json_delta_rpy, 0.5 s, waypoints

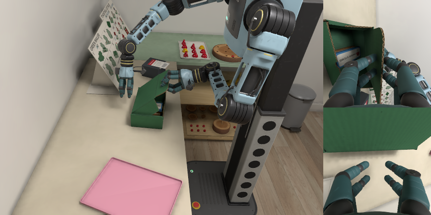R 532 -83 855, 1 31 -95, 5 95 31, 34, tips 19 -25 131, 19 25 131, -19 25 131, -19 -25 131. L 354 -29 949, 94 -5 -35, 35 -2 94, 0, tips 19 7 130, 19 -6 130, -19 -7 129, -19 7 128. Base. Camera 402 960 1558, -3 -80 -60, -100 1 5

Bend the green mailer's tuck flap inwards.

{"right": {"position": {"x": 0.3, "y": 8.9, "z": -1.4}, "rotation": {"roll": 0.1, "pitch": -0.4, "yaw": -0.1}, "thumb": {"thumb_x": 0.0, "thumb_y": 0.3, "thumb_z": 0.0}, "index": {"index_x": 0.0, "index_y": -0.6, "index_z": -0.1}, "middle": {"middle_x": 0.0, "middle_y": -0.5, "middle_z": 0.1}, "ring": {"ring_x": 0.0, "ring_y": -0.2, "ring_z": 0.0}}, "left": {"position": {"x": 0.2, "y": 0.6, "z": -0.3}, "rotation": {"roll": 0.0, "pitch": -0.1, "yaw": 0.0}, "thumb": {"thumb_x": 0.0, "thumb_y": -19.9, "thumb_z": -11.1}, "index": {"index_x": 0.0, "index_y": 27.8, "index_z": -18.9}, "middle": {"middle_x": 0.0, "middle_y": 23.1, "middle_z": -14.0}, "ring": {"ring_x": 0.0, "ring_y": -22.5, "ring_z": -13.8}}, "base": {"forward": 0.0, "left": 0.1, "turn_left": 0.0}}
